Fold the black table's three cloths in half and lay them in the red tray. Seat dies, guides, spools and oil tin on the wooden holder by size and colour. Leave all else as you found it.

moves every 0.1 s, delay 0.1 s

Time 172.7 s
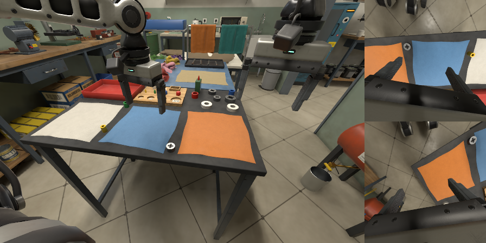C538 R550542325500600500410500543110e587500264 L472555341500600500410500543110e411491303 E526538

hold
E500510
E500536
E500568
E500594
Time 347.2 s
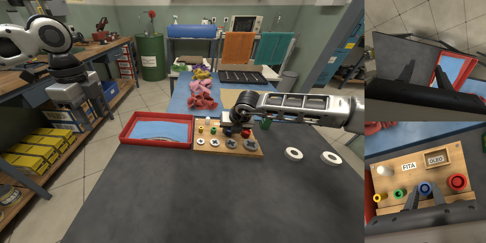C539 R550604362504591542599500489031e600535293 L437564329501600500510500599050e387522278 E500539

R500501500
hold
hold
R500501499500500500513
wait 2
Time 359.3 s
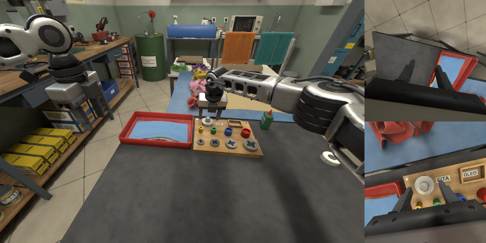C539 R531597379502597523600500490066e568535306 L437564329501600500510500599050e387522278 E500539

R526488486
R533494482500502500500e538490488
R537498480499503500500
R538500478499503500500
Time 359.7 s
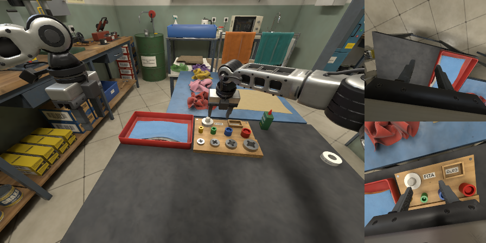C539 R542592373503597523599500488066e582530302 L437564329501600500510500599050e387522278 E500539

R538501478500503500503
R538501478500503500500
R539501478499503500500
R539501478499503500500
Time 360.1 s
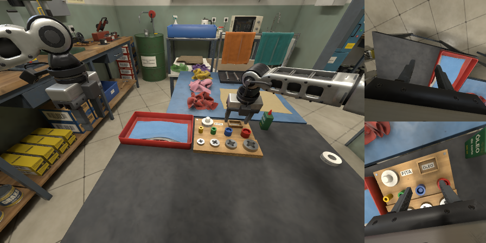C539 R558592364504597523599500484069e598529294 L437564329501600500510500599050e387522278 E500539

R539501478
R538501478500503500500
R538501478500503500500
R539501478499503500500
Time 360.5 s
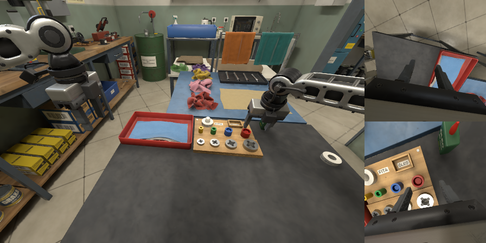C539 R575592354504597522598500480069e612530282 L437564329501600500510500599050e387522278 E500539

R539501479
R539502481500502499500
R540503483
R541503484
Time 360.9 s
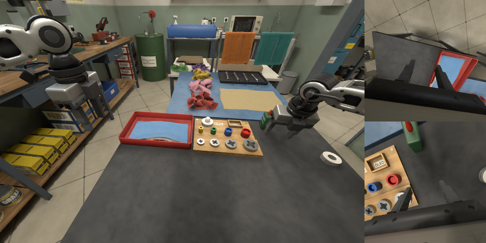C539 R592593345505597522597500476069e621531269 L437564329501600500510500599050e387522278 E500539

R542503485
R542503486
R542503487
R541503486
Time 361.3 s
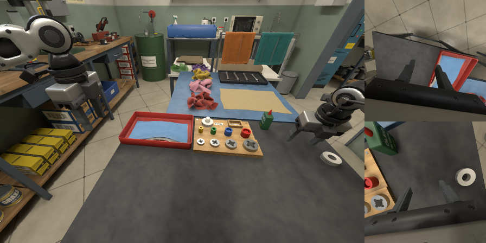C539 R610594339506597522597500476069e626532257 L437564329501600500510500599050e387522278 E500539

R541503486
R540504487
R537505488
R528508491
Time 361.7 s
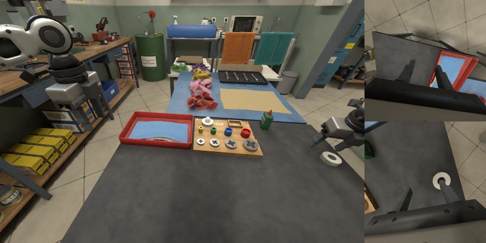C539 R628596333506597522597500476069e628533249 L437564329501600500510500599050e387522278 E500539

R519511493
R509515497
R503516499
R500517500
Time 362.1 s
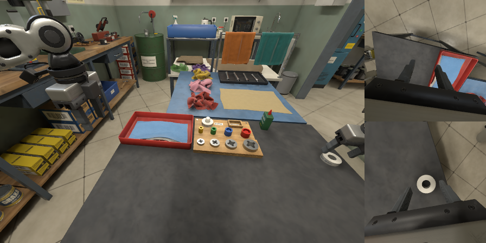C539 R637600330506597522597500476069e629534247 L437564329501600500510500599050e387522278 E500539

R500515500
R500511500
R500507500
hold
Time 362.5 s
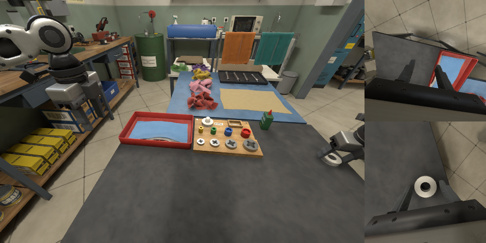C539 R638607330506597522597500476069e628535248 L437564329501600500510500599050e387522278 E500539

hold
hold
R499500500500500500495
hold
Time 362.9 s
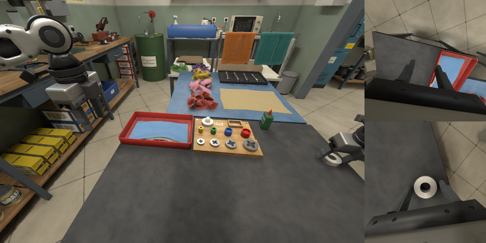C539 R638608329506597522597499476069e628535248 L437564329501600500510500599050e387522278 E500539

R500500500500500500495
hold
R500500500500500500495
hold
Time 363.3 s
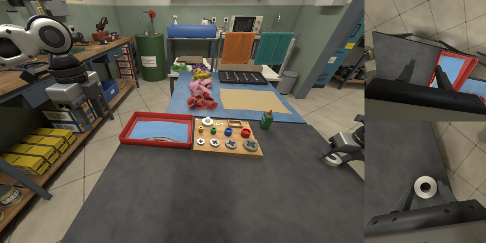C539 R637608329506597522597499476055e628535248 L437564329501600500510500599050e387522278 E500539

R500500500500500500495
hold
R500500500500500500495
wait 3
R500496500
R500492500
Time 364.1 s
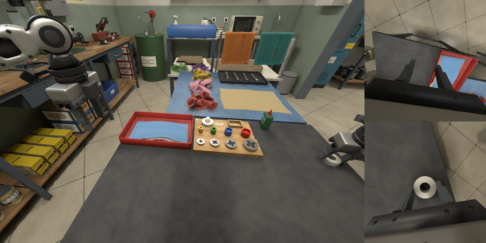C539 R637608329506597522597499476053e628535248 L437564329501600500510500599050e387522278 E500539

R500485500
R499480501
R496477503
R491477505
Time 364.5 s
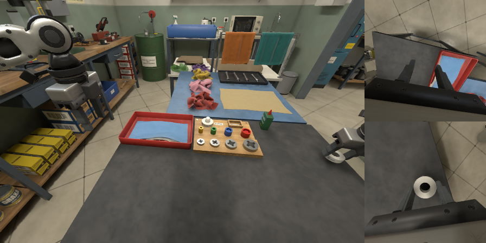C539 R637602330506597522597500476053e629534247 L437564329501600500510500599050e387522278 E500539

R482481508e499493506 Le500500499
R474486512
R468492515500499500500
R464498516499498501500
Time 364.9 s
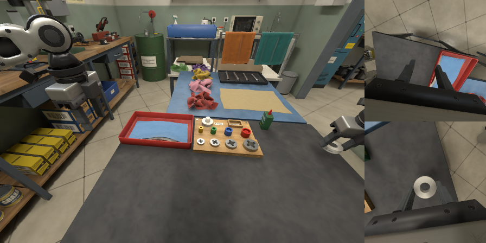C539 R630593333506597522597499476053e628531249 L437564329501600500510500599050e387521278 E500539

R462499518
R461500519500498500500
R460500518
R461500518501498500500
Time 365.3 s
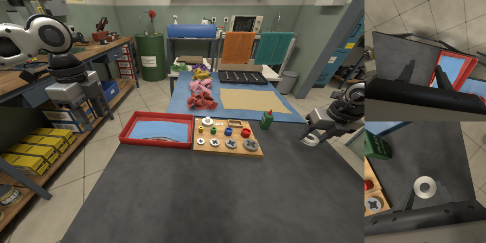C539 R614592341505598521598500478053e625531259 L437564329501600500510500599050e387521278 E500539

R461500518
R460500518500498501500
R461500518
R461500518500499500500
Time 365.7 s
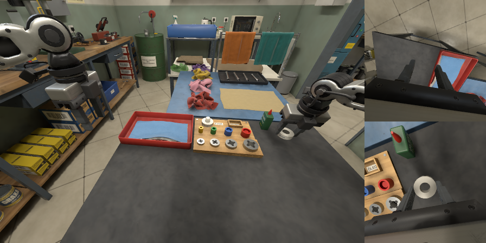C539 R596592348504597522598500481053e620530270 L437564329501600500510500599050e387521278 E500539

R461500518500498500500e480496528
R461500518e479495526
R461499519501499500500
R461500519501498500500
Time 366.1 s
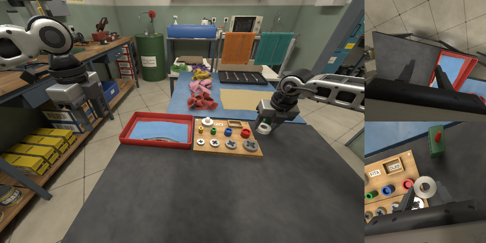C539 R579593356504598522599500483053e612530282 L437564329501600500510500599050e387522278 E500539

R461500518500498500500
R461500518500498500500
R461500518
R461500518500499500500
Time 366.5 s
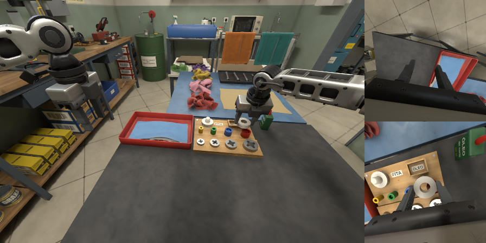C539 R562593364503597522599500486053e600530293 L437564329501600500510500599050e387521278 E500539

R461499518500498500500
R461499518
R462500517501499500500
R465502516501498500500
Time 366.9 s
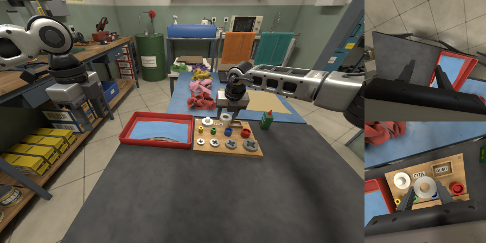C539 R545593372503598522599500488053e584531301 L437564329501600500510500599050e387521278 E500539

R471503514
R478503511
R486503507
R492503503
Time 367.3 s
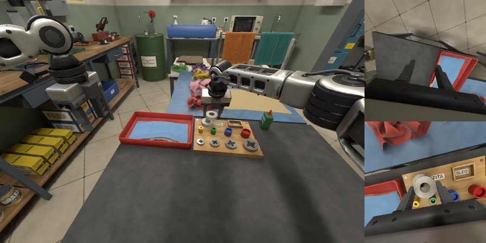C539 R532594378503597522599500489053e570533306 L437564329501600500510500599050e387521278 E500539

R497502501
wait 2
R500500500
R500501500
R500503500
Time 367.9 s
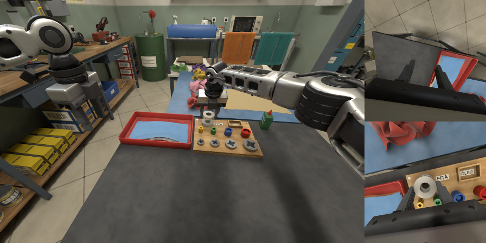C539 R530595379503597523599500489053e567533306 L437564329501600500510500599050e387521278 E500539

R500504500
R500504500
R500504500
R500503500
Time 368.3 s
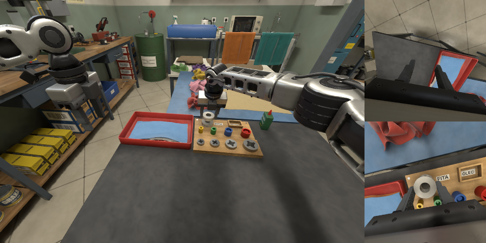C539 R530596379503597522599500489053e567534306 L437564329501600500510500599050e387521278 E500539

R500504500
R500504500
R500505500
R500505500
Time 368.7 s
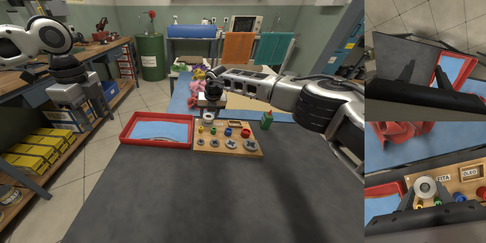C539 R530598379503597522599500489053e567535306 L437564329501600500510500599050e387521278 E500539

R500505500
R500504500
R500503500
R500503500
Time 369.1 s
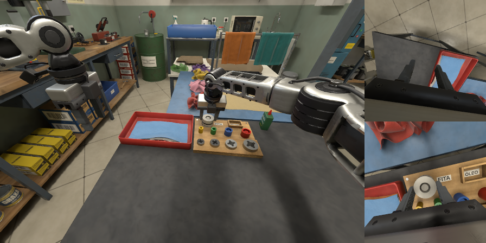C539 R530600379503597522599500489053e567536306 L437564329501600500510500599050e387521278 E500539

R500503500
R500502500
R500501500
R500501500
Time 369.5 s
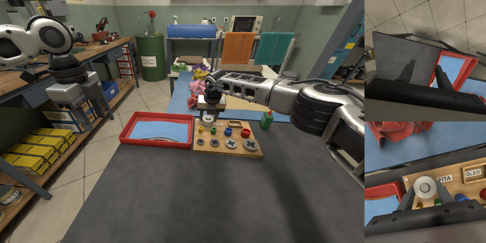C539 R530601379503597522599500489053e566537306 L437564329501600500510500599050e387521278 E500539

R500501500
hold
hold
R500501500500500500513
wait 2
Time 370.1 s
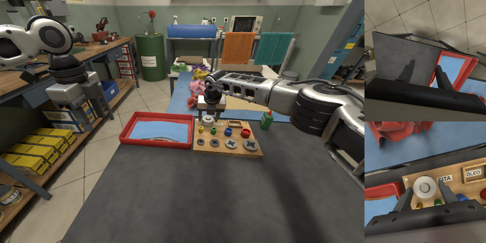C539 R530601379503597522599500489066e566537306 L437564329501600500510500599050e387521278 E500539

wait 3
R500497500
R500493500
R501487500
R502483500
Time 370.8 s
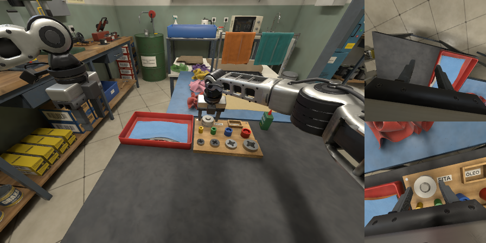C539 R530600379503597523599500489066e567536306 L437564329501600500510500599050e387521278 E500539

R508480499
R515479498
R524480497
R531482496
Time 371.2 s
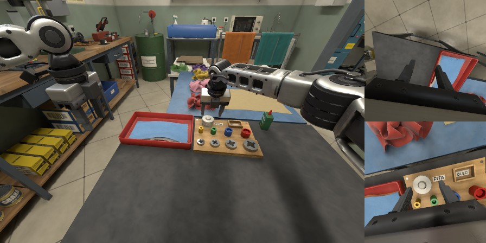C539 R533592379503597523599500489066e571532306 L437564329501600500510500599050e387521278 E500539

R537484496
R539486497499501500497
R540489498
R540493498499502500495
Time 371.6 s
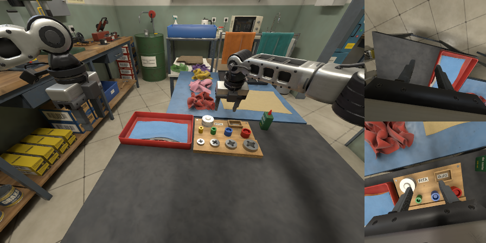C539 R548585377503597522599500489064e582528302 L437564329501600500510500599050e387522278 E500539

R541496499499503500500
R542497500499503500497
R542498500499503500500
R542498500499503500497
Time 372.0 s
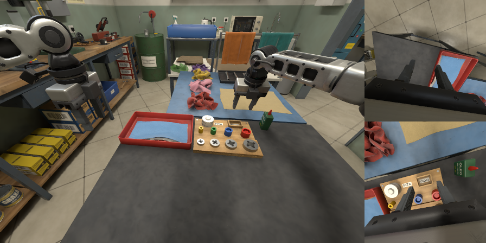C539 R566582377503598521599500485056e591528298 L437564329501600500510500599050e387521278 E500539

R543499500499503500500
R542499500499503500500
R539499500499503500500
R534498500500502500497
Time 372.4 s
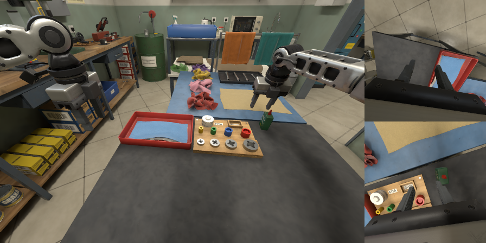C539 R585582377504598519598500481053e596528295 L437564329501600500510500599050e387521278 E500539

R525499500500502500500
R516499500
R507500500
hold
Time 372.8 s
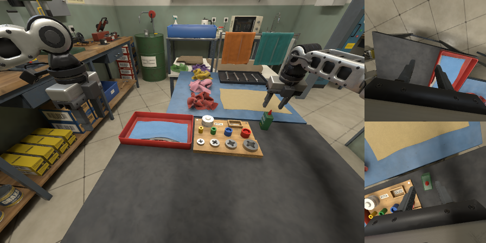C539 R596581377504598519598500478050e597528294 L437564329501600500510500599050e387521278 E500539

hold
hold
R500503501
R500507501500500500497
R500513500
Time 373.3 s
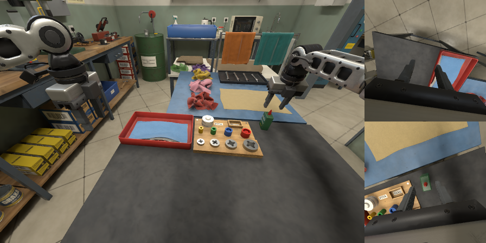C539 R597582377504598519598500478050e597529294 L437564329501600500510500599050e387522278 E500539

R500518500
R500521500500501500500
R500522501
R500521501
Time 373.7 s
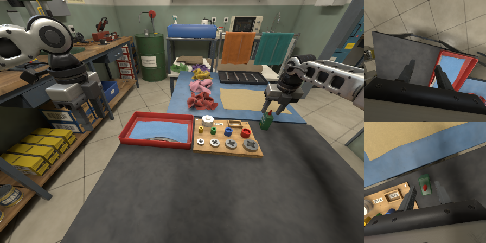C539 R597590377504598518597500477047e597532295 L437564329501600500510500599050e387521278 E500539

R500520500
R500514500
R500509500
R500504500
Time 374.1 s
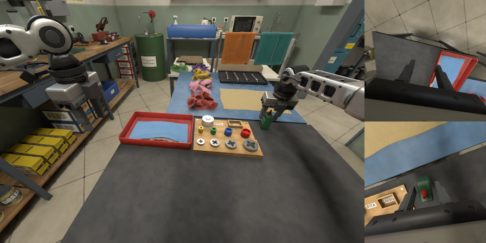C539 R597597377504598519597500477047e596536295 L437564329501600500510500599050e387521278 E500539

hold
hold
R500500500500500500497
hold
R500500500500500500497
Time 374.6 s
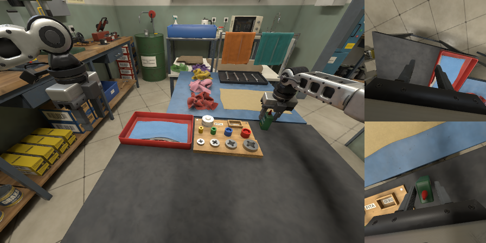C539 R597598377504598519597500477044e596536295 L437564329501600500510500599050e387521278 E500539

hold
R500500500500500500497
hold
R500500500500500500497
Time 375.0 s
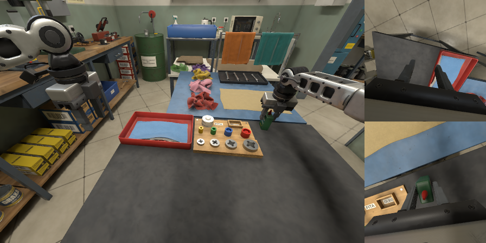C539 R597598377504598519597500477038e596536295 L437564329501600500510500599050e387521278 E500539

hold
R500500500500500500497
hold
R500500500500500500497
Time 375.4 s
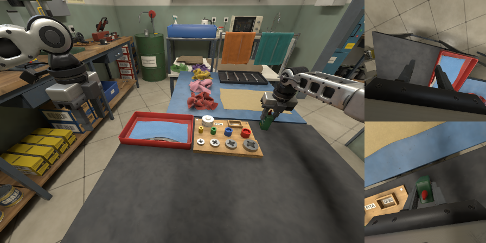C539 R597598377504598519597500477032e596536295 L437564329501600500510500599050e387521278 E500539

hold
R500500500500500500497
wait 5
R500497500
R500494500
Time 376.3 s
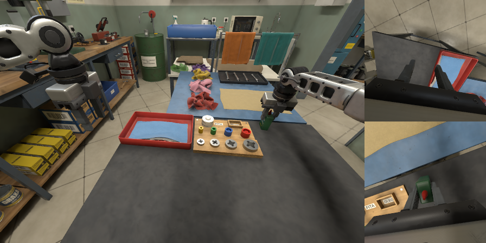C539 R597598377504598519597500477030e596536295 L437564329501600500510500599050e387521278 E500539

R500488500
R500485500
R499484500500498500500e501489500 Le500501500
R496486500500495500500
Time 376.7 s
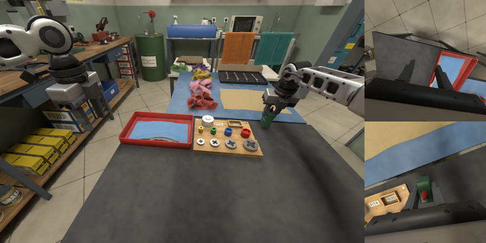C539 R597593377504598519597500478030e597534295 L437564329501600500510500599050e387521278 E500539

R493490500500490500500
R490494500500486500500
R488497501500484500500
R487499501500483500500
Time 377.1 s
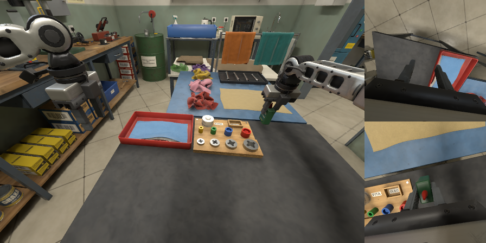C539 R594589377501598519600500494030e597531295 L437564329501600500510500599050e387521278 E500539

R486500500500482500500
R486500500500482500500
R487499500500483500500
R487499500500483500500
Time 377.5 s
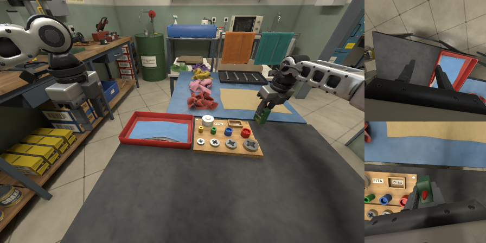C539 R588589377496598519598500521030e596532295 L437564329501600500510500599050e387521278 E500539

R487499500500483500500
R487499500500483500500
R487499500500482500500
R487499500500482500500
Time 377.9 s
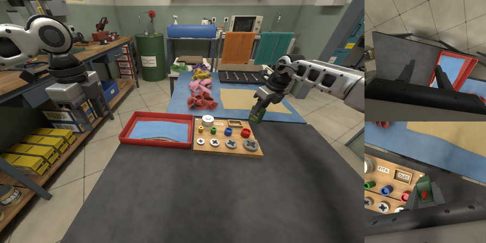C539 R582589377492598517589500545030e595532296 L437564329501600500510500599050e387521278 E500539

R487499499500483500500
R487500499500483500500
R487500500500482500500
R487499500500482500500
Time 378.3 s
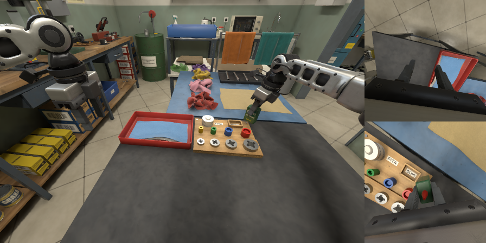C539 R576589377487598514574500568030e592532297 L437564329501600500510500599050e387521278 E500539

R488499499500483500500
R487499499500483500500
R488499500500483500500
R487499500500482500500
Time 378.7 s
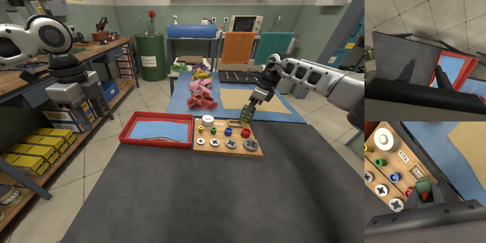C539 R571588377484598510553500585030e589533299 L437564329501600500510500599050e387521278 E500539

R487499500500482500500
R487499499500483500500
R488500499500483500500
R489500500500484500500
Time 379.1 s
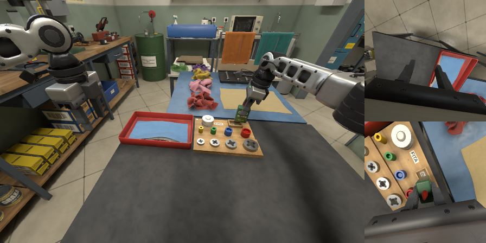C539 R565588377482598506529500596030e584533302 L437564329501600500510500599050e387521278 E500539

R491501500500487500500
R493503500500491500500
R497504499500495500500
R499503500500498500500
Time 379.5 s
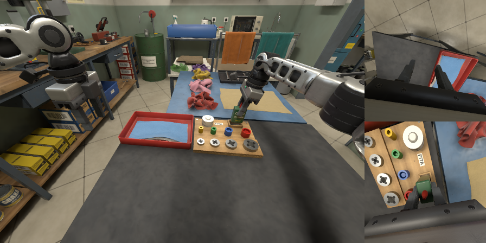C539 R562589377481598502512500599030e579534303 L437564329501600500510500599050e387521278 E500539

R500502500
hold
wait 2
R501500500
R501502501
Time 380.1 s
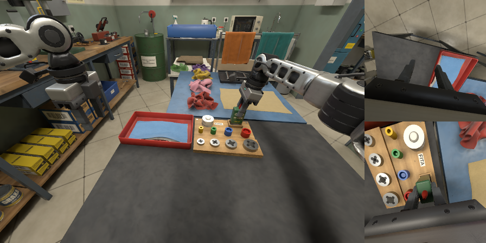C539 R561590377481598502511500599030e579534303 L437564329501600500510500599050e387521278 E500539

R501503501
R500503500
R500502500
R500502500
